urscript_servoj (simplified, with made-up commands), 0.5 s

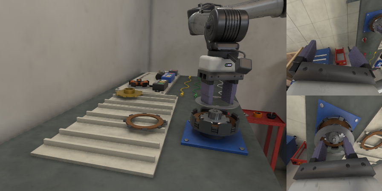R joints 65 61 -76 102 77 -84 -13, 500 -364 109, 0 0 -100, 80 -60 0, 49. L joints 98 10 -82 98 100 -98 89, 446 -50 342, 0 0 -100, 0 -100 0, 94. Torso joints 305. Base. Camera 1004 -195 249, -75 -61 -27, -64 77 2
right: servoj([1.1341, 1.0642, -1.3306, 1.7728, 1.3360, -1.4738, -0.2310])
right: rq_move(123)
left: servoj([1.7185, 0.1781, -1.4278, 1.7075, 1.7397, -1.7176, 1.5537])
left: rq_move(0)
set_torso([0.305])
set_base([0.000, 0.000, 0.0000])

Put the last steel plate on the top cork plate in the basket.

right: servoj([1.1129, 1.0572, -1.3357, 1.7617, 1.3197, -1.4493, -0.2337])
right: rq_move(110)
left: servoj([1.7182, 0.1788, -1.4276, 1.7084, 1.7398, -1.7175, 1.5538])
set_base([0.000, 0.000, 0.0001])
